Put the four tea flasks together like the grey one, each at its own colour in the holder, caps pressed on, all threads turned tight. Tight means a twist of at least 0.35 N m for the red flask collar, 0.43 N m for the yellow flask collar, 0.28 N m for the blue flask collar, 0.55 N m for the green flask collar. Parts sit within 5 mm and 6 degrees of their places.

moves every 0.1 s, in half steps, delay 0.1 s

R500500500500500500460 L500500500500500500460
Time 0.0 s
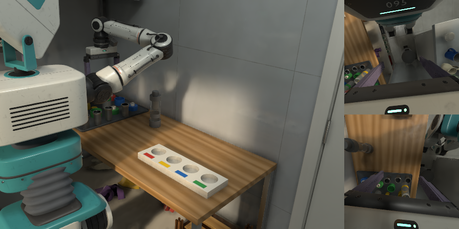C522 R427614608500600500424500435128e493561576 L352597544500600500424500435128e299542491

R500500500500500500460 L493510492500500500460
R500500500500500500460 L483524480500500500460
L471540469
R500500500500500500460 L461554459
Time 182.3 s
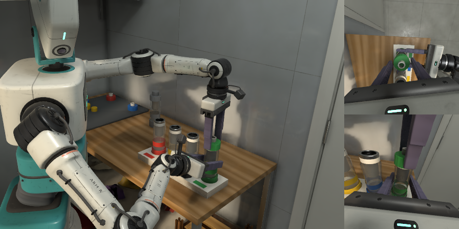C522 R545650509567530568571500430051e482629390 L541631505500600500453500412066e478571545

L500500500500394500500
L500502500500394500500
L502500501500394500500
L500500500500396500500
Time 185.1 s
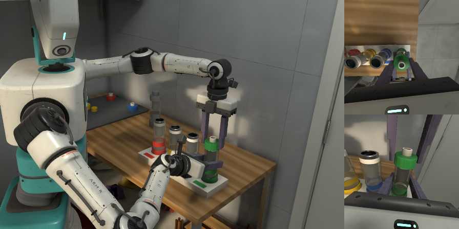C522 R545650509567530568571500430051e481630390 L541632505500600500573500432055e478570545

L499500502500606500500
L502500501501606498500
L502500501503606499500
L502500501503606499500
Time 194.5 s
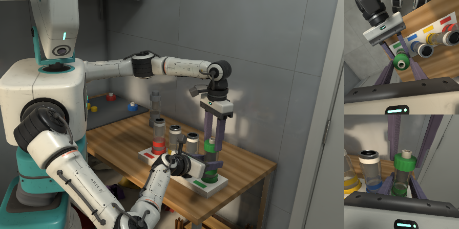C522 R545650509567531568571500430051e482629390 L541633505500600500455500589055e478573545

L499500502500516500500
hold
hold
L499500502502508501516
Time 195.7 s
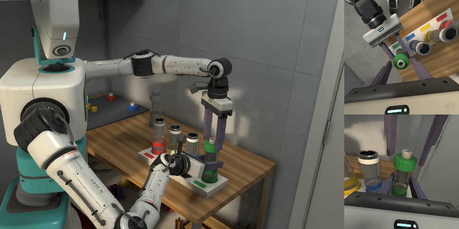C522 R545650509568531566570500429051e482630391 L541629505500600500461500592071e478572545

L469442524500484500500
L448452538499480502500
L428464550499478502500
L414484565499474502500
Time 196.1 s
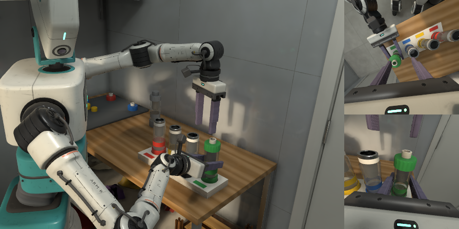C522 R545650509568531567570500429051e482630391 L532617511500600500449500586071e476566555

L404498574500470500497
L398510577499466502500
L398516577500466504500
L400520578500464504500
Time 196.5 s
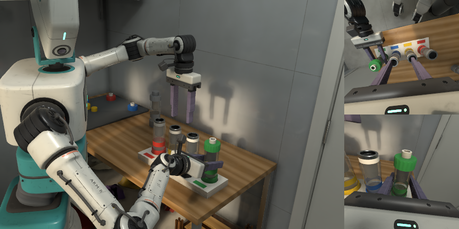C522 R545650509568531567570500429051e482630391 L511617527501600499431501572068e466566581

L399520580501464503496
L401520581501464503500e409512586
L401520581498462504497e401512576
L401520581498462504500
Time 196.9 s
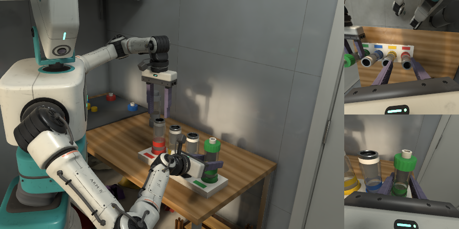C522 R545650509568531567570500429051e482630391 L490621545501600499414501551062e448569602

L401522581501462503497
L401522581501460503500
L402520582501460503497
L402518582501460503500
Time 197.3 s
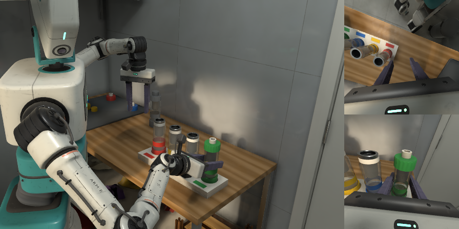C522 R545650509568531567570500429051e481630391 L469626562501600499403501524056e422574616

L402518582501460503497
L401518584501460503500
L403518585499460502497
L401518584499460502500e354548455
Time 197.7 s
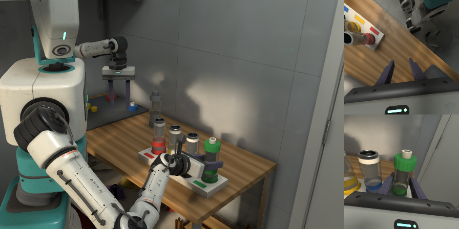C522 R545650509568531567570500429051e481630391 L448629580501600499400501494050e389582618

L402518582501460503500e364534441
L402518582501462503500e368500425
L401518584501462503500e374464413
L401516584502460501500e390444404
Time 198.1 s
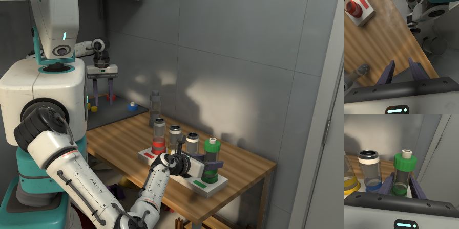C522 R545650509568531567570500429051e482630391 L427633598501600498406500465049e358588605

L403516585502462501500e418450411
L403518585502464501500e442476426
L404518583502464501500e458502442
L404520583502464501500e470504455
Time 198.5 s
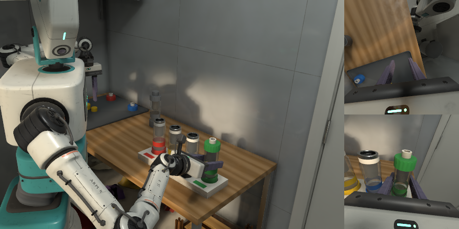C522 R545650509568531566570500429051e481630391 L405637616501600499420500440049e338579586

L403522580502464501500e479506466
L403526580501466503500e488506480
L403530580501468503500e494506490
L406534579502468501500e500508500
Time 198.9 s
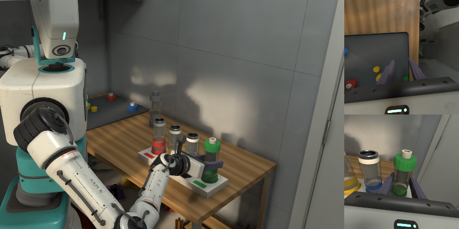C522 R545650509568531566570500429051e481630391 L384642634501600499439500421049e334581579

L411538575502470501500e504512509
L420542566502474501500e508514515
L431546558502478501500e509518521
L447548544502484501500
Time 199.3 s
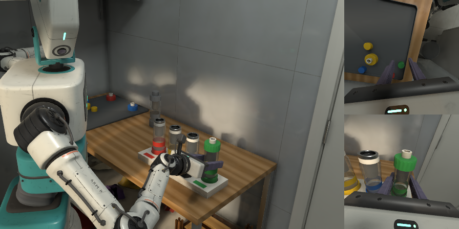C522 R545650509568531566570500429051e482630391 L365650649501600499457500410049e334583580

L466546530502492501500
L484540517
L495530509
L500516504
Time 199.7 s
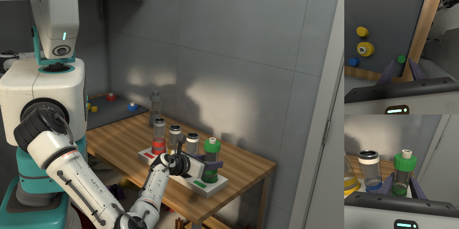C522 R545650509568531566570500428051e482630391 L358660654501600500462500407049e336586583

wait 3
L500500500
hold
hold
L500514500
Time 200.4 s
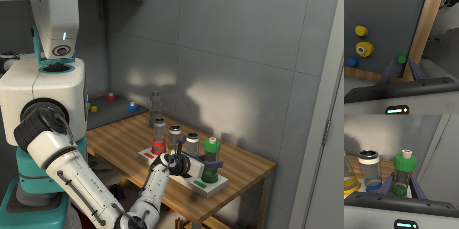C522 R545650509568531566570500428051e482630391 L358661655501600500462500408049e336587583

L501528498
L500534500
L500530500
L500524500e502516501
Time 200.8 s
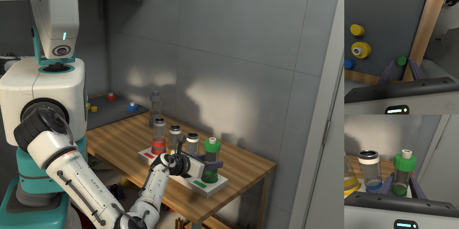C522 R545650509568531566570500429051e482630391 L358667655501600500462500408049e336588583

L500516500
hold
L498502499
L500500500500498500472
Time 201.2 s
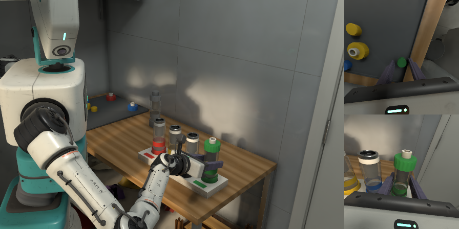C522 R545650509568531566570500428051e482630391 L358670655501600500462500408049e337591583

L500500500
hold
hold
hold
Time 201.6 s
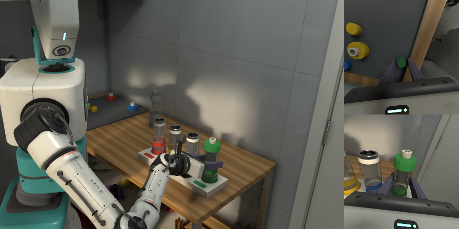C522 R545650509568531566570500428051e482630391 L358670655501600500463500407034e337591583

hold
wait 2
L506480494
L516458486
L538448470
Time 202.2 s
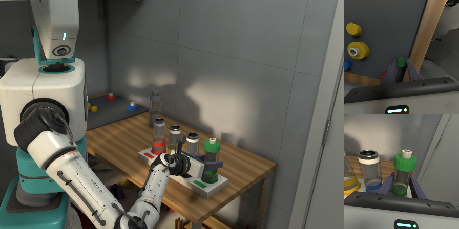C522 R545650509568531566570500428051e482630391 L358668654501600500463500407033e336590583

L557450456e489480483
L573456444e491490484
L582460435
L588466431
